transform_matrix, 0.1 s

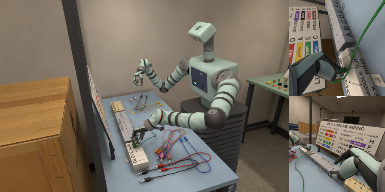R 438 -244 1058, 0 63 -77, 95 25 21, 14, tips 13 21 104, 13 58 105, 5 37 63. L 597 197 890, 50 40 -77, -62 78 0, 0, tips 14 -31 105, 13 -48 106, 6 -38 53. Base. Camera 763 1023 1535, -25 -88 -40, -95 29 -5
right matrix: -0.325 0.946 0.000 0.438 0.731 0.251 0.635 -0.244 0.600 0.207 -0.773 1.058; gripper: 0.014; thumb: 0.013 0.021 0.104; index: 0.013 0.058 0.105; middle: 0.005 0.037 0.063
left matrix: -0.601 -0.621 0.503 0.597 -0.477 0.784 0.398 0.197 -0.642 -0.001 -0.767 0.890; gripper: 0.000; thumb: 0.014 -0.031 0.105; index: 0.013 -0.048 0.106; middle: 0.006 -0.038 0.053
base: 0.000 0.000 0.000

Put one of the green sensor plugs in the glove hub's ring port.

right matrix: -0.326 0.945 0.001 0.437 0.730 0.251 0.635 -0.244 0.600 0.208 -0.772 1.058; thumb: 0.013 0.021 0.105; middle: 0.005 0.037 0.062
left matrix: -0.599 -0.621 0.505 0.596 -0.477 0.784 0.398 0.196 -0.643 -0.002 -0.766 0.899; thumb: 0.018 -0.061 0.089; index: 0.020 -0.017 0.088; middle: 0.006 -0.038 0.052
